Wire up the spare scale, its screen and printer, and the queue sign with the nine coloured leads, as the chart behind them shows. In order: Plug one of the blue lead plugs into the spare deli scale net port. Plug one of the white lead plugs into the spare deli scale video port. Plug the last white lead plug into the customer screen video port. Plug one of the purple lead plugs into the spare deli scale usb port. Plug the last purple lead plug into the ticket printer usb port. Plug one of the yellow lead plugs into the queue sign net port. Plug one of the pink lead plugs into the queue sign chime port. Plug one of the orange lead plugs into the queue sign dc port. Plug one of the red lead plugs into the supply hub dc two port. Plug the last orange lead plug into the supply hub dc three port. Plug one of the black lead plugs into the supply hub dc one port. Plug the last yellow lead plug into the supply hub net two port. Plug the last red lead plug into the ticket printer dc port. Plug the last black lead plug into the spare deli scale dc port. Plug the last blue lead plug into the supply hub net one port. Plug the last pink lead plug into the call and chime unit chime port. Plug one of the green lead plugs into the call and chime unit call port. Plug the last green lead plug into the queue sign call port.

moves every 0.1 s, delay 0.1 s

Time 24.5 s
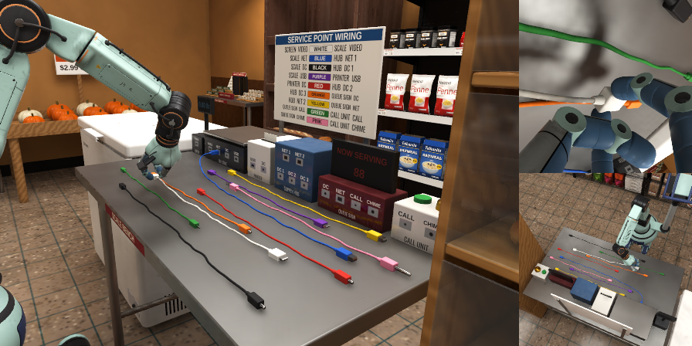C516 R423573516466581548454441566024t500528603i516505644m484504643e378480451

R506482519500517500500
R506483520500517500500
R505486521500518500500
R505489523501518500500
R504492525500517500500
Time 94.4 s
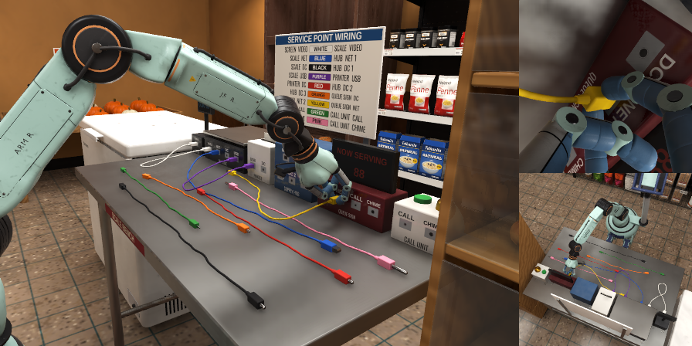C516 R541571462553578534563437545021t500528601i513498641m487495640e432493415

hold
R502502502
R501502500
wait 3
Rt500500502i508505499m492505499
hold
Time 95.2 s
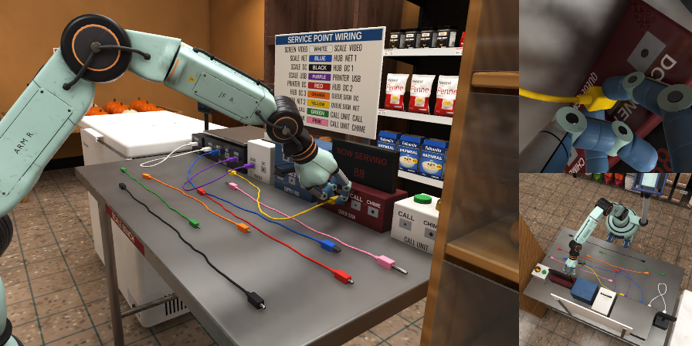C516 R541571461553578534563437545022t500529601i514499641m486496640e431493414

R501501501i508505498m492505498
Ri508505498m491505499
Rt500500498i507506498m491505501
Ri509508500m494503503
Ri512510503m498501502
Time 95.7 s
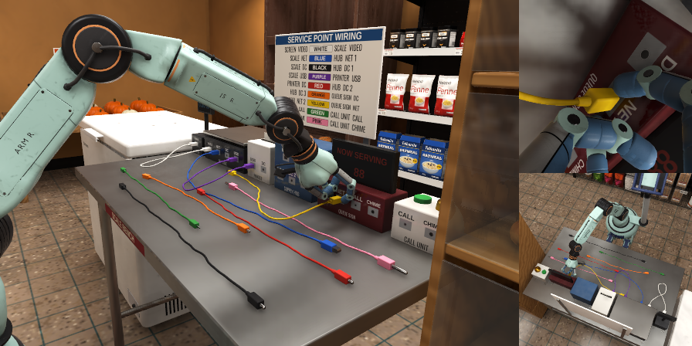C516 R541572462553578535563437545037t500529601i523504637m473504640e431493414

R501500501500501500500i512511506
Ri506509505
Rt500500501i500508505
Rt500500502i494507504
Ri491506503
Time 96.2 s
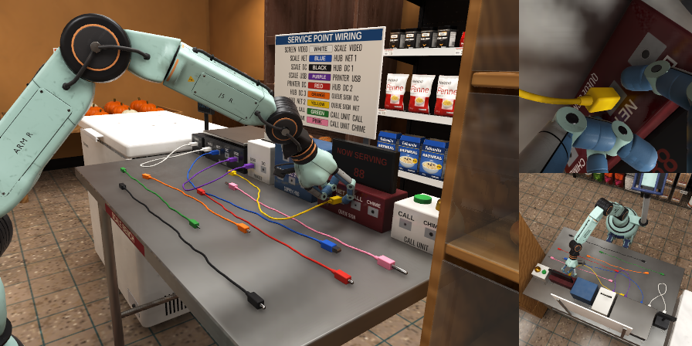C516 R541571462553577535563437545040t500529601i528505641m473504641e431492414

R501501500i490507503
R492495495500499500500i490508501
R480488491500496500500i495508500
R471488493499490501500i502502499m501501501
R468492500499485501500i504498502m504504504
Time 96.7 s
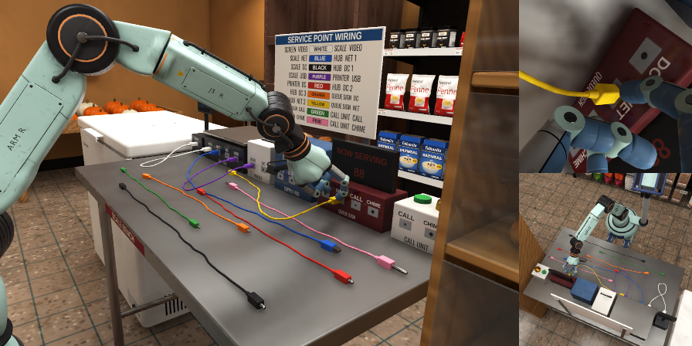C516 R535568460551577537560436548035t500529603i517512643m473504641e427489413

R470494506500482501500i503498503m506505504
R472494510500481501500i501499503m505504504
R474494515499481501500i499500502m503503502
R476494520499482501500m502502501
R478495523500482502500
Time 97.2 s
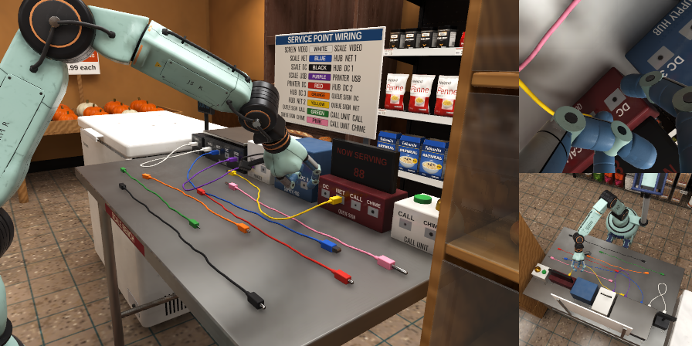C516 R519565465535578551541438567034t500529603i520511646m479511646e419484410

R479495524500481501500
R479495525500481501500
R479495525500481501500
R479496525499481501500
R479498525499482501500
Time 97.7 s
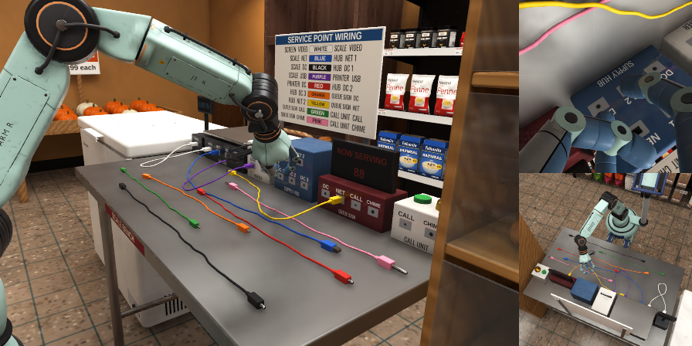C516 R506562479514579559516439578034t500528603i520511646m480511646e420485412

R479500526500481501500
R480502525500481501500
R479504525500481500500
R478505526500481500500
R479505526500482501500
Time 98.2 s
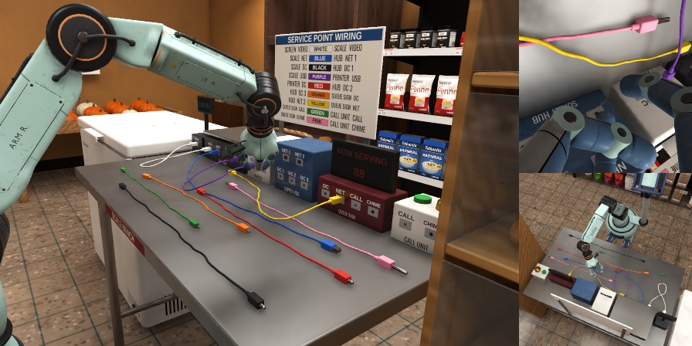C516 R493563493493580559488440579034t500529603i520511646m480511646e424488417

R480506525500482501500
R480507524499482500500
R481509522499482500500
R488516515500483500500
R495520508500485501500
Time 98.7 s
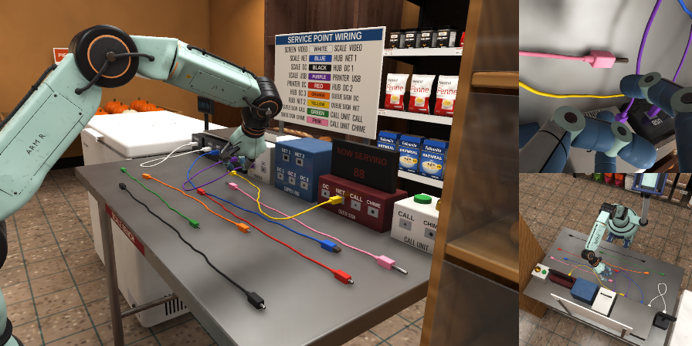C516 R482567505473581552462441571034t500529603i520511646m480511646e429495425

R498514503500491501500
hold
hold
hold
R499509501500499500500
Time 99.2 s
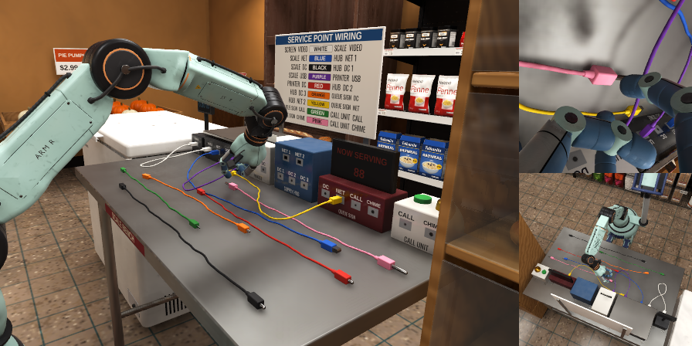C516 R481572506467581548454441567034t500529603i520511646m480511646e433500428

R497518503
R497520503
R498517501
R500510500
hold
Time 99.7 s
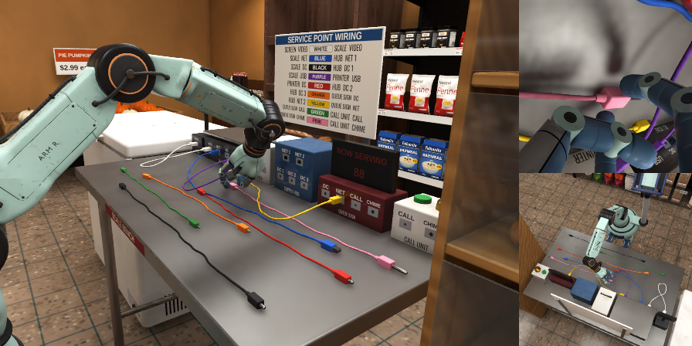C516 R480580507466581548454441566034t500529603i520511646m480511646e434502430

hold
hold
Ri488494498m510494499
Ri483490491m517490491
Ri483490490m517490490
Ri483492489m517492489
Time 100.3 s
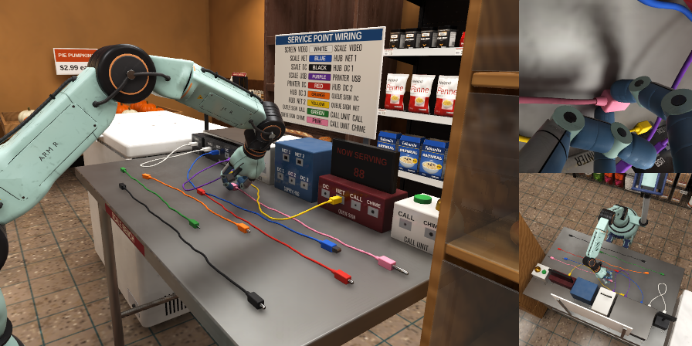C516 R480580507466581548454441566022t500529603i513504644m486505644e434502430

Ri481496489m519495489
Ri480498489m520498489
Rm520499489
hold
Rt500500498
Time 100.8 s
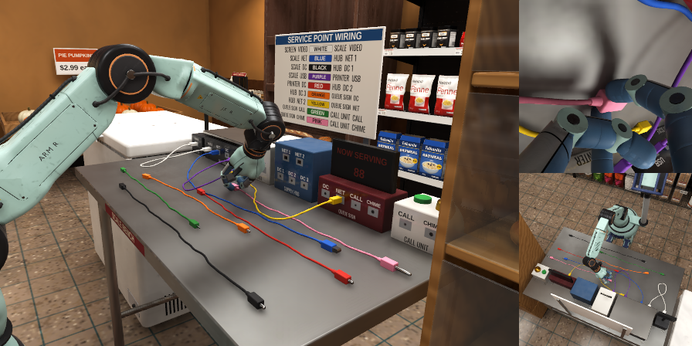C516 R480580507466581548454441566020t500528603i512502642m487503643e434502430

hold
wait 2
R503495496
R505490491500501500500
R505489484500504500500
R504491479500508500500
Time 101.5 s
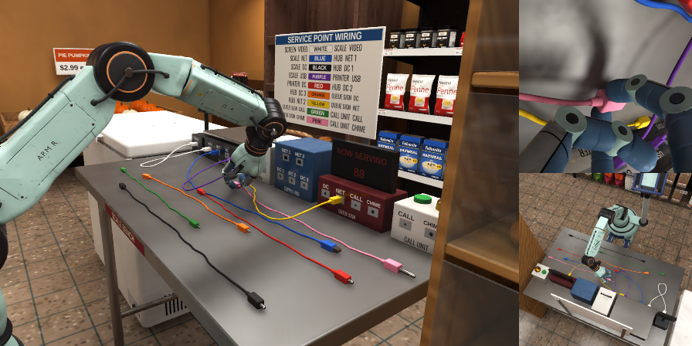C516 R481578505467581549455441567020t500529601i512502642m487503643e434501428

R500491475500513500500
R496492475499517500500
R494491475499519500500
R493492475500518500500
R493492475500518500500
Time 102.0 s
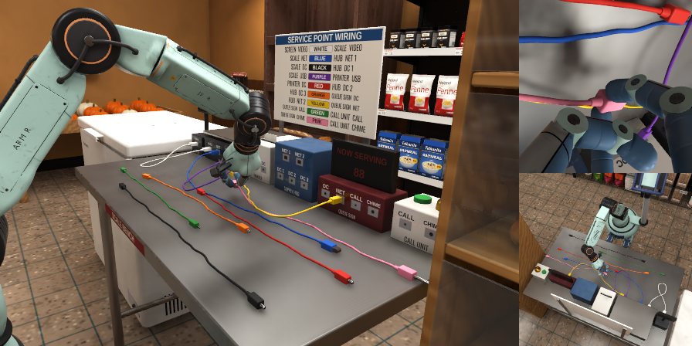C516 R481573491482581556476441577020t500528601i512502642m487503643e424489419

R494492476499518500500
R495493475499518500500
R496493475499518500500
R499494474499518500500
R501495472500518500500
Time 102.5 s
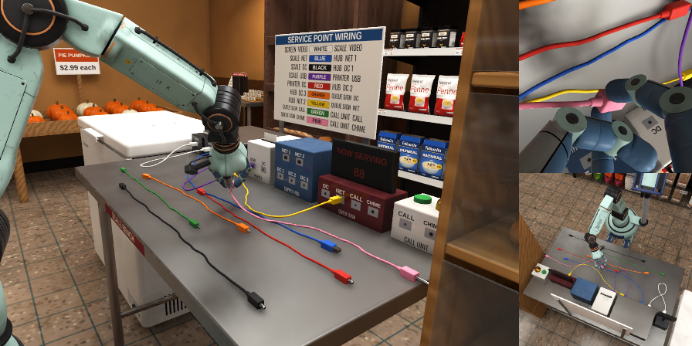C516 R479569476505581559507441581020t500529601i512502642m487503643e406478408

R503496470500519500500
R505497470499519500500
R507498470499518500500
R508499469499518500500
R508499469499519500500
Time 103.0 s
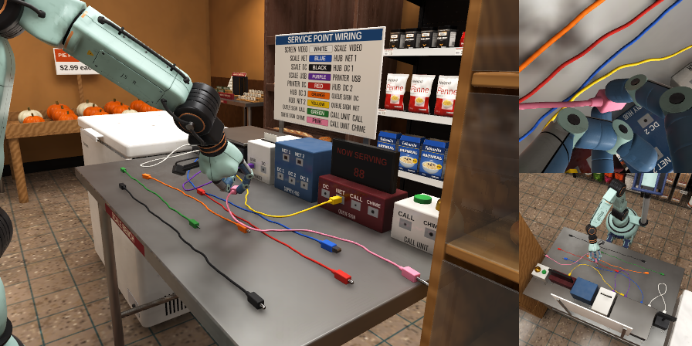C516 R482567461523581555532441574020t500528601i512502642m487503643e397475404

R508499470499519500500
R508499470500518500500
R510499470500518500500
R513499471499518500500
R517499470499517499500
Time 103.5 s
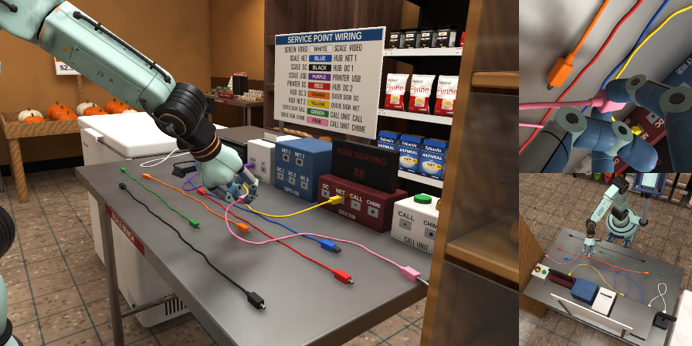C516 R488567444540581543556441559020t500529601i512502642m487503643e389474402

R526499467499514499500
R534499465499511500500
R540498465500509500500
R542497468500508500500
R545496478500506500500
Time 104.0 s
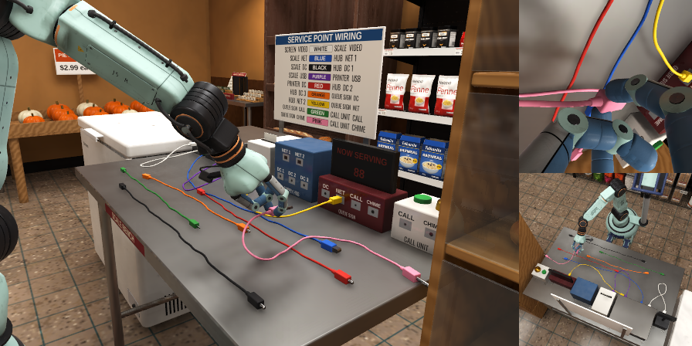C516 R505566426549581533567441545020t500528601i512502642m487503643e396475404

R549495487
R551498494499500499500
R551503497499498499500
R550507504500497499500
R547510512501497499500
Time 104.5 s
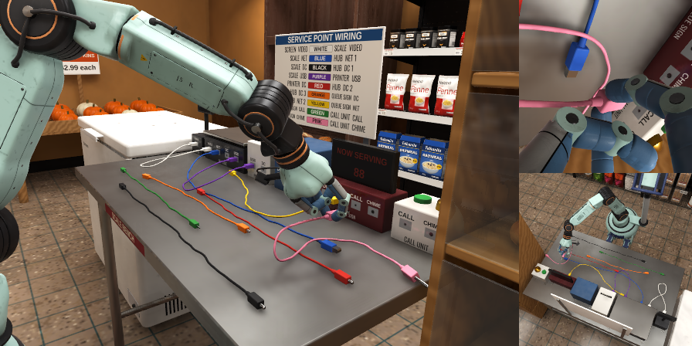C516 R533565420549582531568442544020t500529601i512502642m487503643e419482403

R538510517500497499500
R528508517500497499500
R514504511
hold
hold
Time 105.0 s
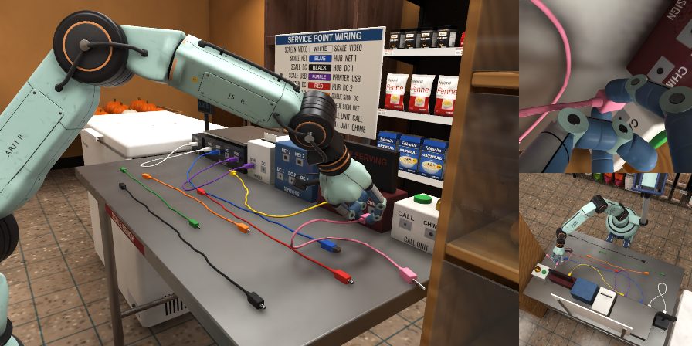C516 R548569427547581534566442547020t500528601i512502642m487503643e436493404

hold
hold
hold
R495503508501502498500
R491506515502503497500
R491505516502503497500
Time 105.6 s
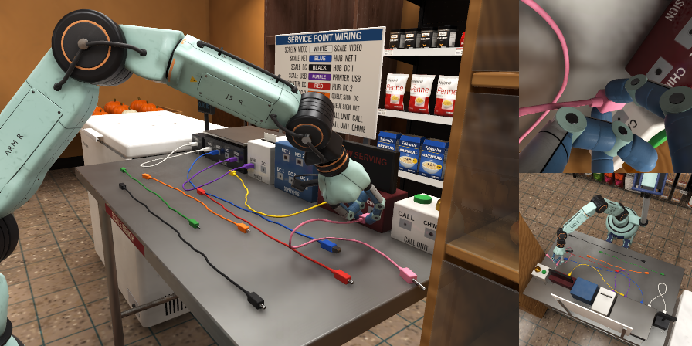C516 R547570428549580534566440546020t500529601i512502642m487503643e434492404

R493505514502502498500
R498503510
R502501507
R504501504
R504500503
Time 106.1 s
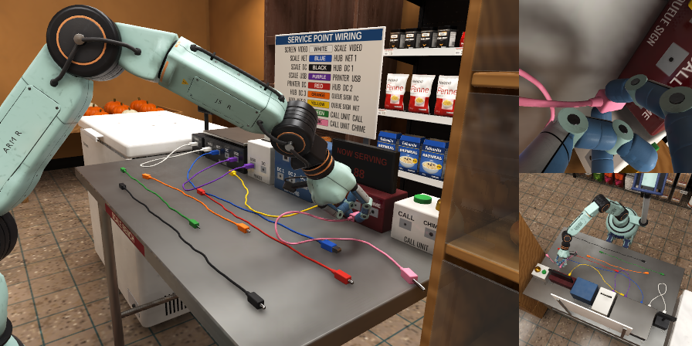C516 R545572435552578534565437542020t500528601i512502642m487503643e432491406

R505500504
R506500504
R506500504
R505500504
R503500502
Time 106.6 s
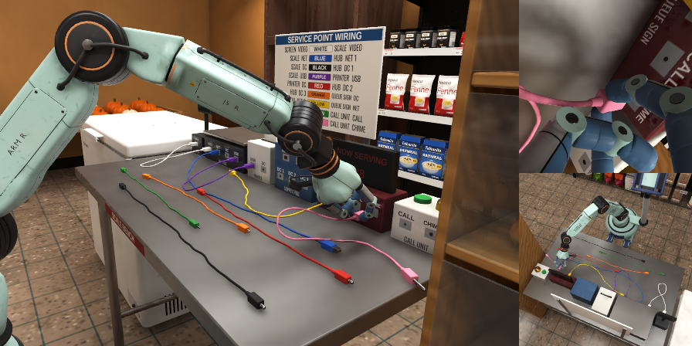C516 R548572437552578534566437542020t500529601i512502642m487503643e434493407

hold
hold
hold
hold
R503500503
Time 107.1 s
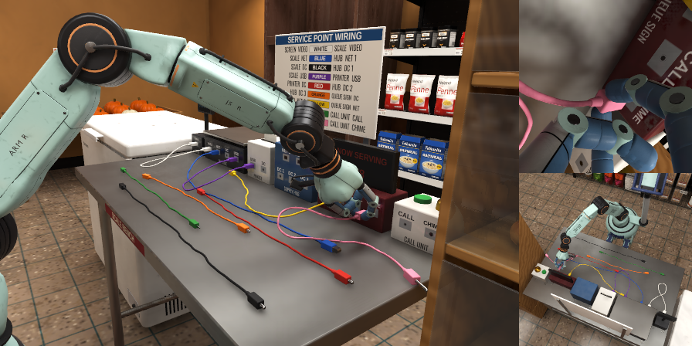C516 R549572438552578534565437542020t500528601i512502642m487503643e435493407

R507500505500499500500
R509500506
R509500506500498499500
R509500506
R510500507500499500500
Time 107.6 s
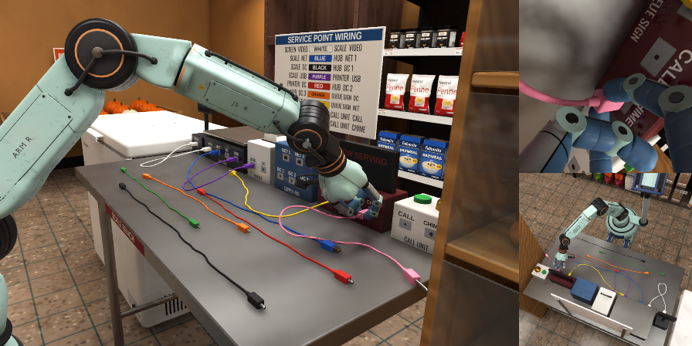C516 R551571440552578535564437544020t500529601i512498641m487500641e438496408

R511501508500498500500
R512501508
R509501506
hold
hold
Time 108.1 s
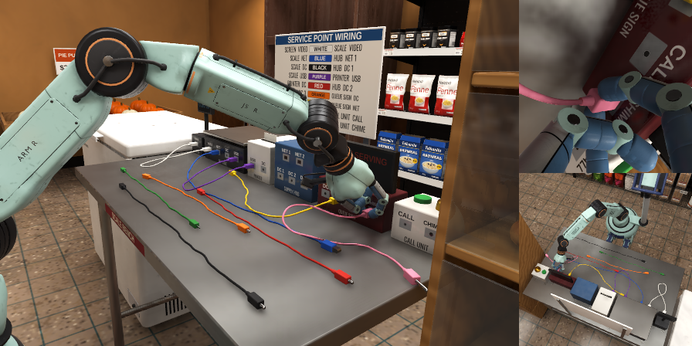C516 R554571442551578536564437545021t500528601i512495639m487497640e441498408

hold
R501501501
R499501500
R497501498
R496500497
R497500498
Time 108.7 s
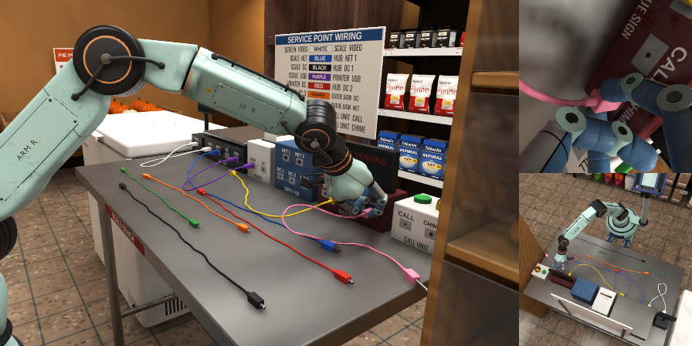C516 R554572441551578536564437545020t500528601i511498641m486500641e439497408

hold
hold
Ri499502498m501502498
Ri508505499m492505499
Rm492505498
Rt500500501i508504498m492504498
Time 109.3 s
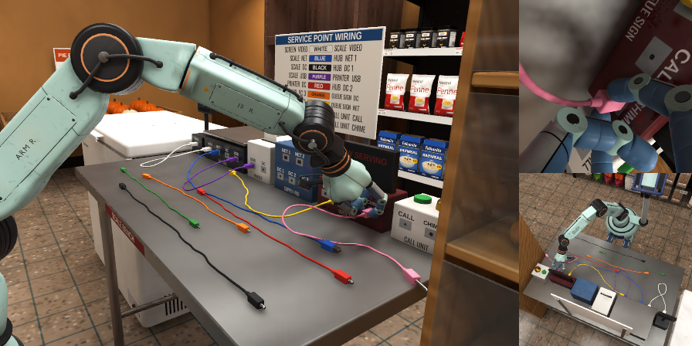C516 R553572441551578536563437545026t500529601i515504641m483505641e439497408

Rt500500502i508506502m494505502
Ri503505504m499504504
Ri498503504m504502504
Ri497501503m504501503
Ri498501503m502500503
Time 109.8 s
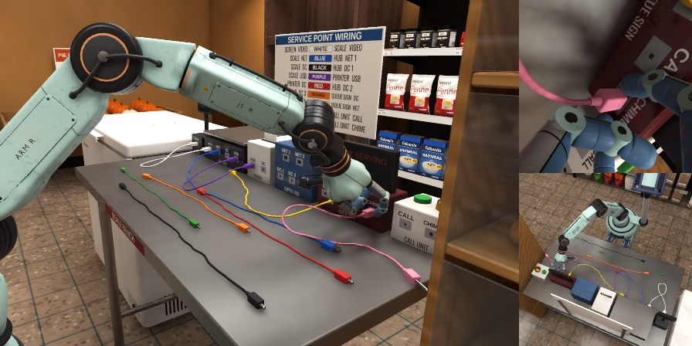C516 R553572441551578536563437545034t500529603i521510645m479511645e439496408

Ri499501502
Rm501500501
Rm501500500
R498499499
R487493495500498500500
R474487492500496500500
R462487498500492501500
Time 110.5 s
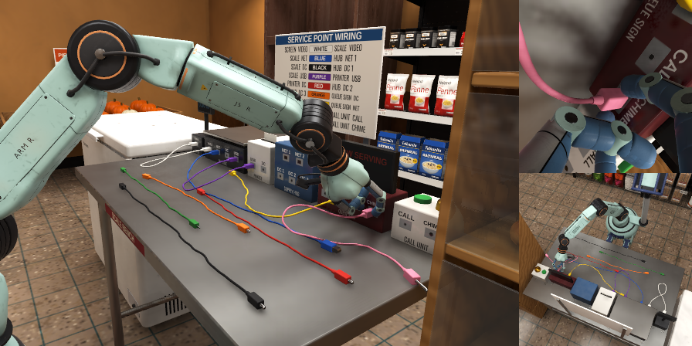C516 R550570440551578537563437546034t500529603i520511647m480511647e437495407

R456490508499487501500
R457491520499485501500
R461491530499485501500
R464492536499484502500
R466493538499484502500
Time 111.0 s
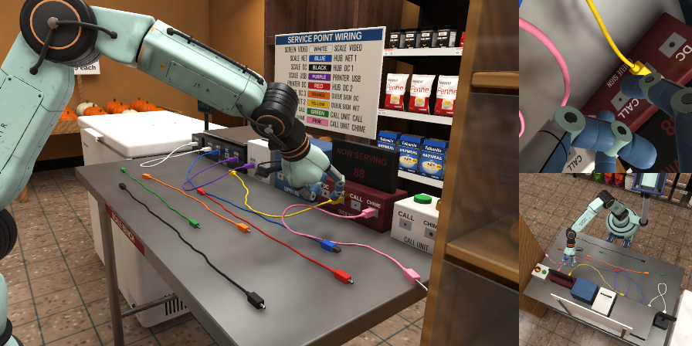C516 R528564447542578547551438559034t500528603i520511647m480511647e422485407

R467494539499484501500
R467496539500485501500
R467500539500485501500
R468503539499484501500
R467506539499484501500
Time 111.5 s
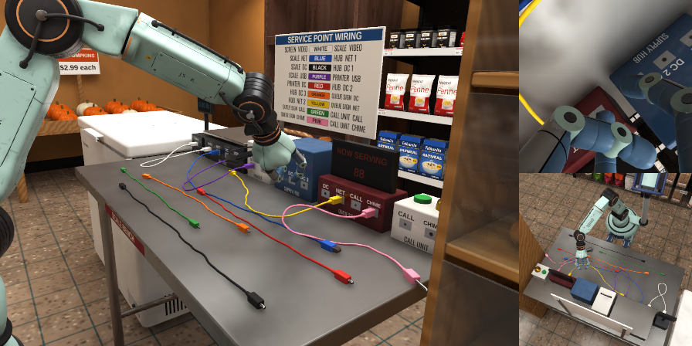C516 R509562468526579555533439572034t500529603i520511647m480511647e415482409

R467509539500485501500
R468510538500485501500
R470512536499485501500
R479517525500487500500
R488520514500490500500
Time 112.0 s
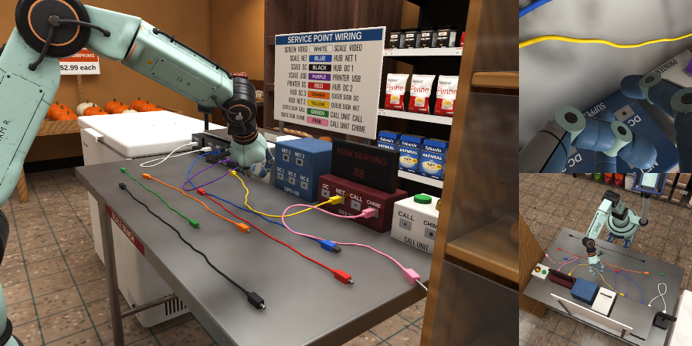C516 R491567489509581558512441580034t500529603i520511647m480511647e415483414

R495514505500494500500
hold
R500500500
hold
R500502500
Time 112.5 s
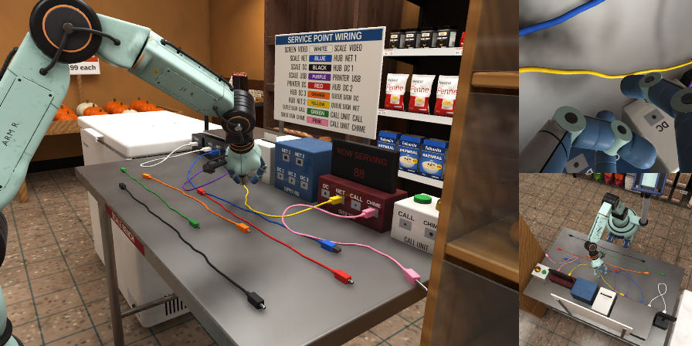C516 R487572492503581559503441581034t500529603i520511647m480511647e418485416

R500508500
R500515500
R500517500
R500515500
R500509500
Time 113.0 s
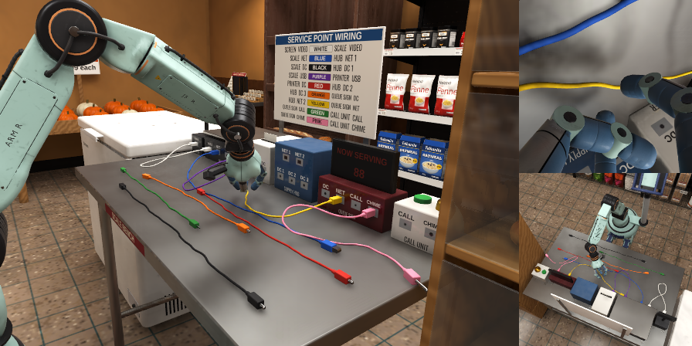C516 R487578492503581559504441581034t500529603i520511647m480511647e420486417

hold
hold
Ri492495500m508495500
Ri492495501m509495501
Ri491495500m509495500
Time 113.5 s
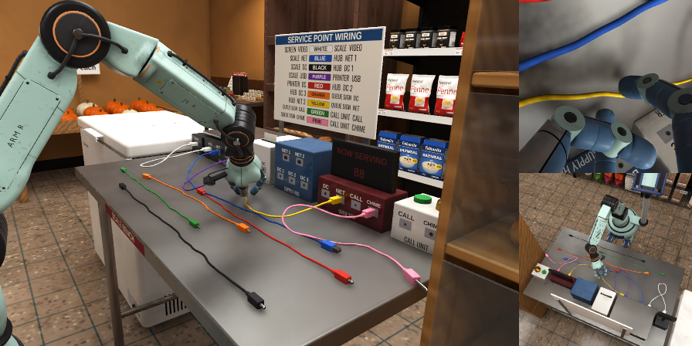C516 R487580492503581559504441581028t500529603i516509647m484509647e420487417

Ri490495498m509495498
Ri493496498m507496498
hold
hold
hold
Rt500500498
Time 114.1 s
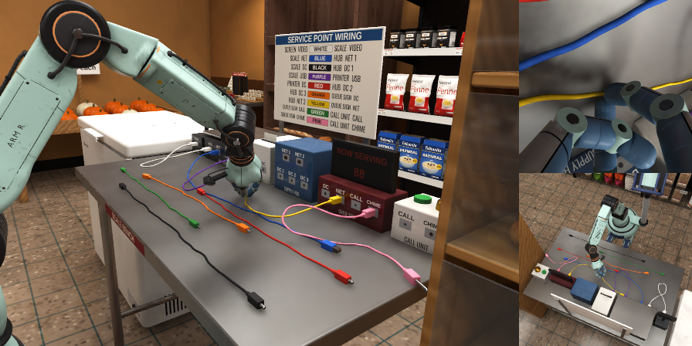C516 R487580492503581559503441581014t500528602i507504646m493503646e420487417

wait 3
R500494487500496501500
R501488474500491501500t500500501
R503490465500488500500
R503497463500487500500t500500501
R502499462500487500500t500500501
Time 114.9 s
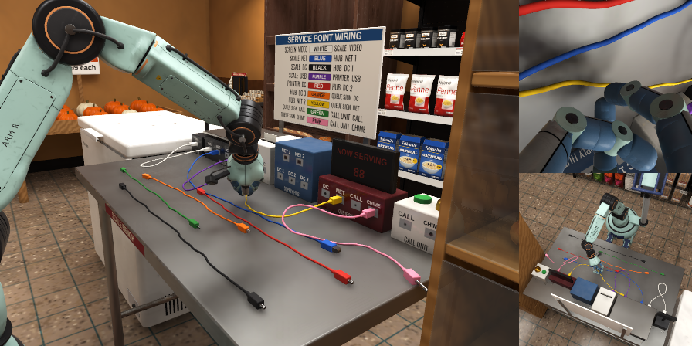C516 R488576483496581559495441581013t500529601i507504646m493503646e420486414

R502500461499486500500
R502502461499486500500t500500498
R503504463500486501500t500499498
R502507467500488501500
R501511474499491500500
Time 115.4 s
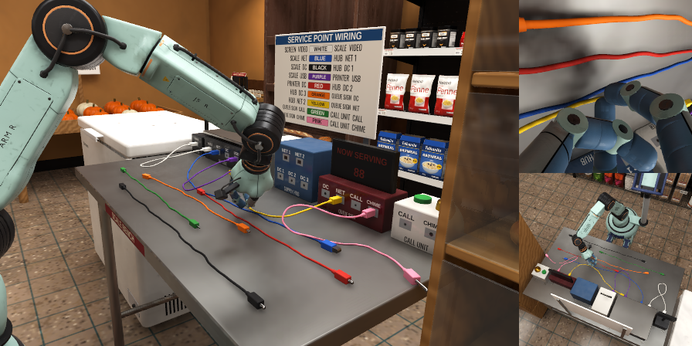C516 R489577462482581556474441576013t500528601i507503646m493503646e425487410

R501507486499495500500
Rt500501501
R500501500
Rt500501501
Rt500500501
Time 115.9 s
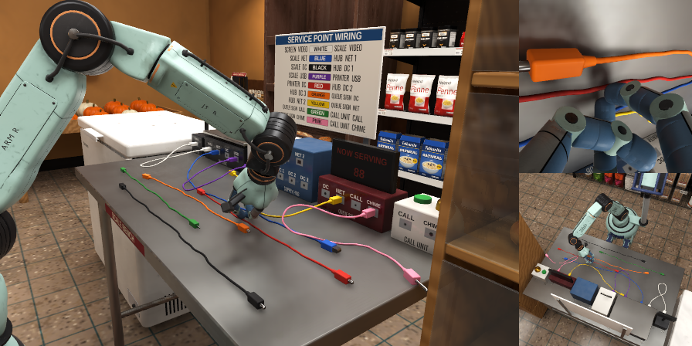C516 R489579454477581554468441574013t500528601i507503646m493503646e428489409

hold
Rt500499499
R500501501
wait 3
Ri508506500m492505500
Rt500501502
Ri510506500m491506500
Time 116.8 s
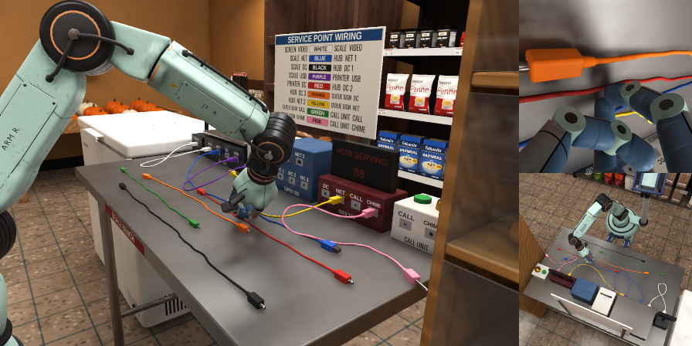C516 R489580455477581554468441574014t500528601i508504646m492504646e428489409

Ri508504501m492505501
hold
Rt500500498
hold
Rt500499498
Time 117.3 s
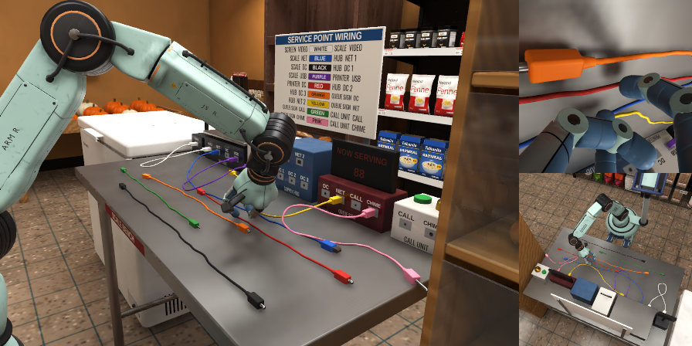C516 R489580455477581554468441574033t500529601i519511646m481511647e428489409

Rt500499500
hold
Rt500500501
Rt500501501
hold
Rt500500501
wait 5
R500486502
R500473507500501500500
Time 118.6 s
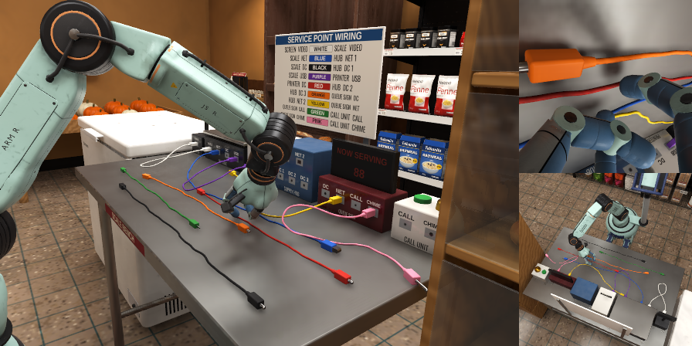C516 R489579455476581554468441574032t500528603i519511646m481511647e428489409

R499470519500506500500
R499475531500511500500
R498485540501514500500
R498495543501514500500
R498501545500513500500
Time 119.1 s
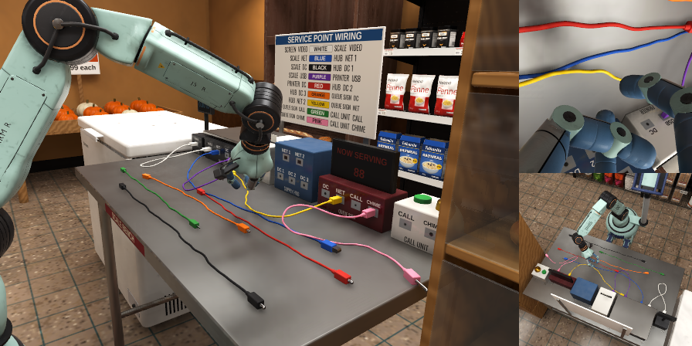C516 R488567470486581557481441579033t500528603i519511646m481511647e421485410

R498504545500513500500
R498505545501513500500
R498506543501513499500
R499511530500511499500
R499515517500509500500
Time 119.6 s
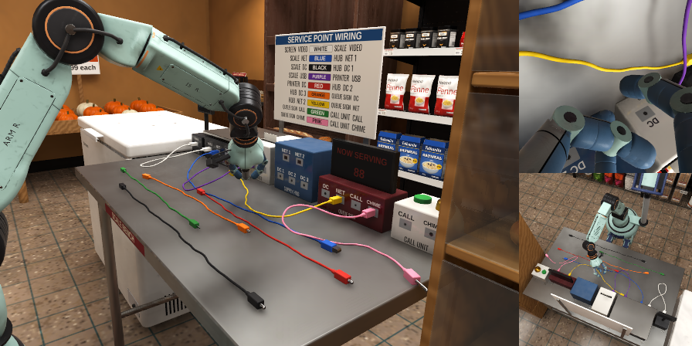C516 R488569494500581558500442581033t500528603i519511646m481511647e419485416

R499511507
hold
hold
R500500500
R500502500
R501508501
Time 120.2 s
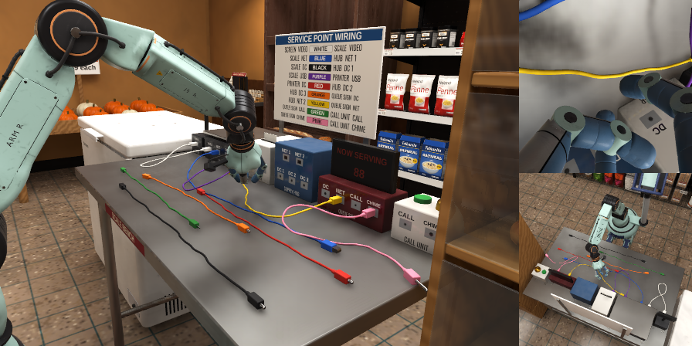C516 R488573497503581559505441581033t500528603i519511646m481511647e419486418

R501515501
R500516500
R500513500
R500507500
R500503500500501500500
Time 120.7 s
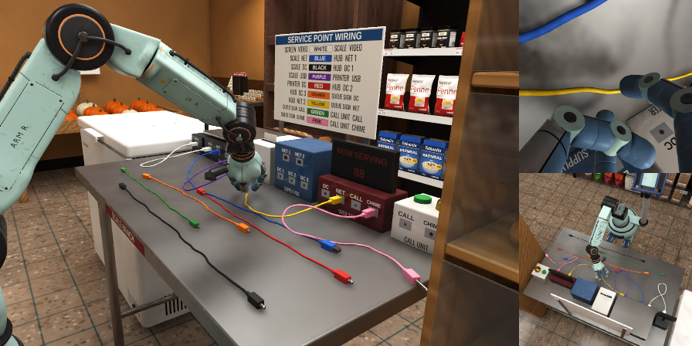C516 R488579497503581559505441581033t500528603i519511646m481511647e421488419

hold
hold
Ri491495501m509495501
hold
Ri490494499m510494499
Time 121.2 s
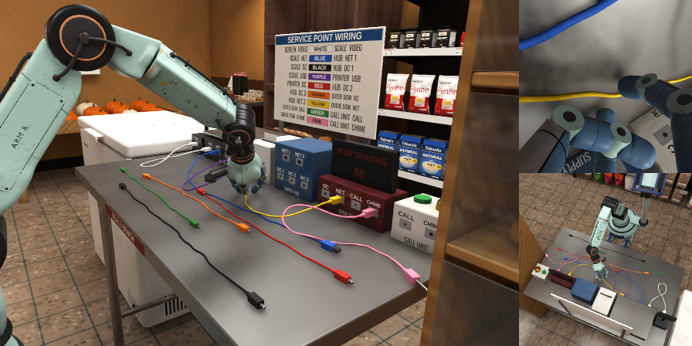C516 R488580497504581559506441581024t500528603i514508648m486508648e421488419

Ri491495498m509495498
Rm511493495
Ri495497498m513492494
Ri494497497m511493494
Rt500500498i496498498m503499498
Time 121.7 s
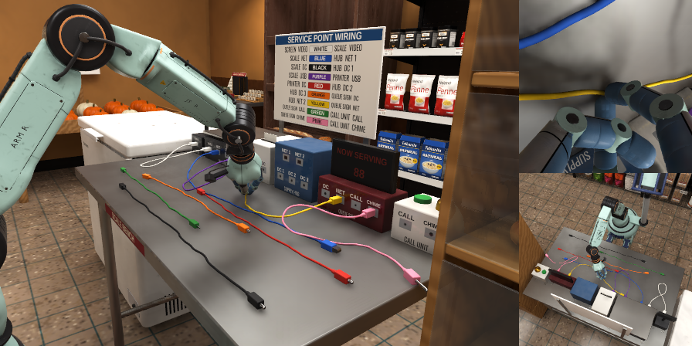C516 R488580497504581559506441581011t500528602i508503647m496501645e421488419

Ri497499498m500501499
Ri497500499m499501500
Rm500501500
Rt500500501
Rt500500502i498499499
Ri497499499
R501501500i495498498
R502501496500498500500i494497496
R504501491500496500500t500500498i492496495
